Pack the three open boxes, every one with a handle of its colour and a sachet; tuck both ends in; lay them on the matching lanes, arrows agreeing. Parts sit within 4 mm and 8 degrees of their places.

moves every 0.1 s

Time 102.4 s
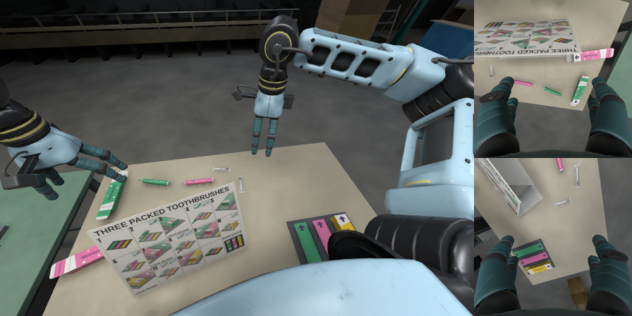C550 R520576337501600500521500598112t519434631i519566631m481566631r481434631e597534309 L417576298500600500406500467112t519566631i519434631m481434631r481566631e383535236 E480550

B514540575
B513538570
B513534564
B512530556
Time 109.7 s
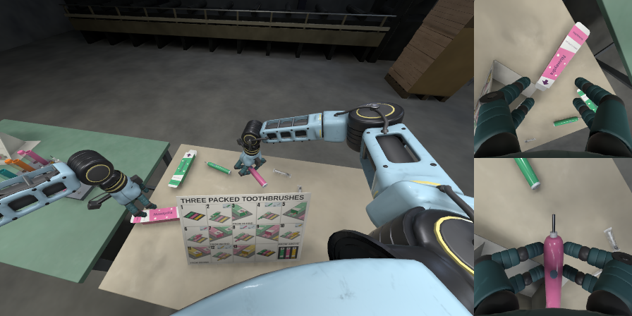C550 R514642352501600502587498550020t519483608i519519608m481519609r481482608e577558320 L420632310511599506441502581065t519540631i519459632m481462631r481541631e380554241 E480550

R487443478499551499500 L504568512504544496500t500502500i500500499m500497500r500501500e514530523
R488444478499551499500 L503561510503540496500e516527524
R488444478499552499500 L503548508503531497500i500498500
R488444477499552499500 L502534505503523498500
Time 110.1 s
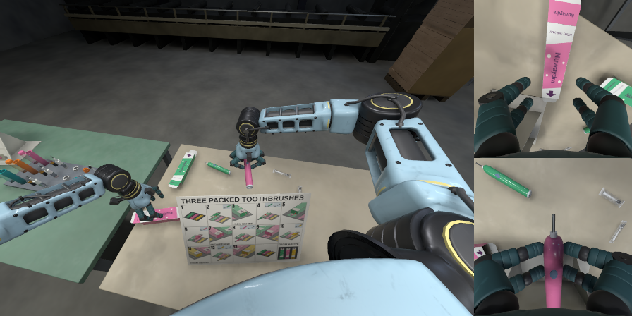C550 R510625346502600502600498499020t519483608i519519608m481519609r481482608e579552320 L421651313517599502478502598066t519541631i519459631m481459631r481541631e385563247 E480550

R487443477499551499500 L501520503
R487443477499551499500e493476501
R487444477499551498500
R487444477499551498500 L500501499
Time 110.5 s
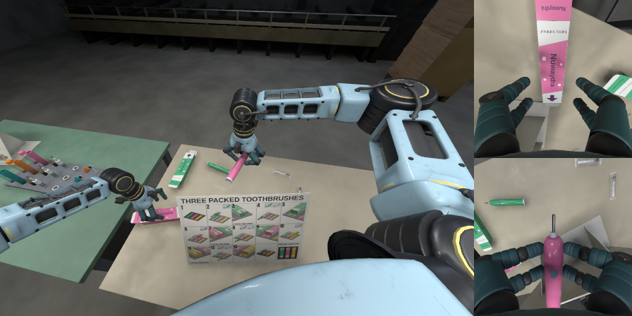C550 R506609339503600500585497448020t519483608i519519608m481519609r481482608e579545320 L421655314517598502486500599067t519542631i519458631m481459631r481542631e386565249 E480550

R487444477499551498500
R487443478499551499500 L501500499500500500500
R487443477498551499500
R488444478498551499500
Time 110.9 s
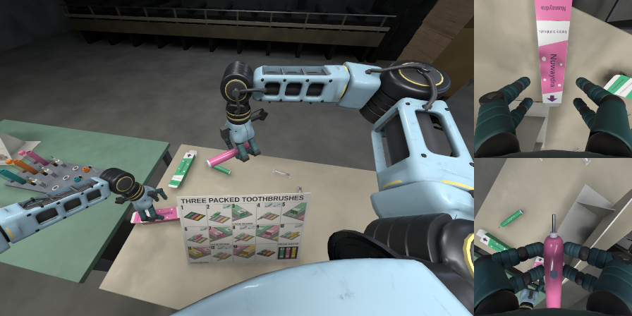C550 R502592333503600498547496412020t519483608i519519608m481519609r481482608e576538320 L421655314517598502486500599067t519542631i519458631m481459631r481542631e386565249 E480550

R489448479498547499500
R490453481498542499500e490476496
R492463484499533500500e492479496
R494473488499524500500
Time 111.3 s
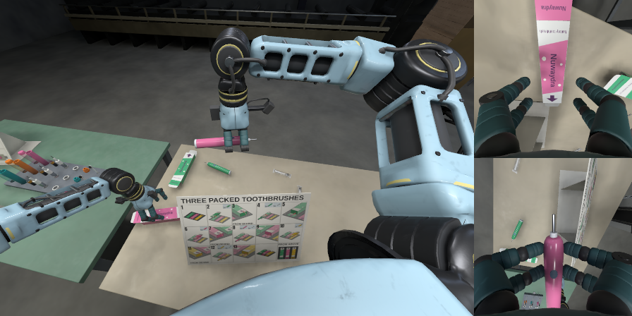C550 R499578327502600496506496400020t519483608i519519608m481519609r481482608e574531319 L422655314517598502486500599067t519542631i519458631m481459631r481542631e386565249 E480550

R497484493499515500500
hold
hold
hold
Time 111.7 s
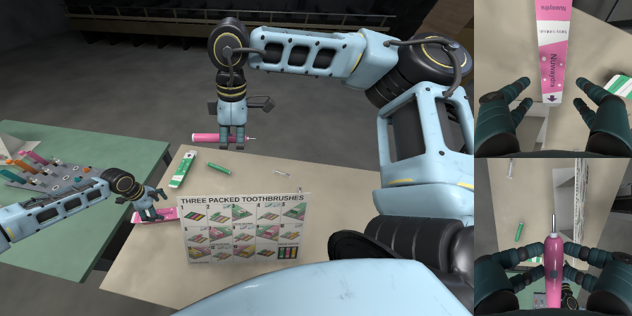C550 R499576326502600495496495400020t519483608i519519608m481519609r481482608e573529318 L422655314517598502486500599067t519542631i519458631m481459631r481542631e386565249 E480550

hold
hold
L500514498
L500528498500501500500
L501538498
